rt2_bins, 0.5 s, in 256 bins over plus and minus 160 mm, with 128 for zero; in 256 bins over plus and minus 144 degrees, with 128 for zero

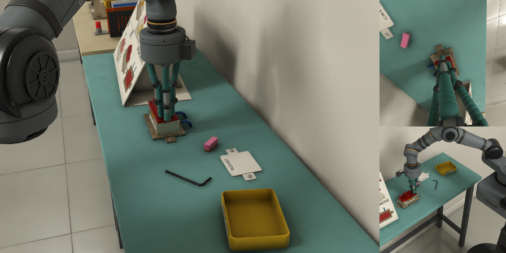R 492 351 62, 0 -1 -100, -93 -38 1, 12. Base. Camera 297 -572 550, 23 84 -49, 96 -27 -2

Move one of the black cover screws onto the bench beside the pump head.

0 130 128 132 128 128 149 254 128 128 128
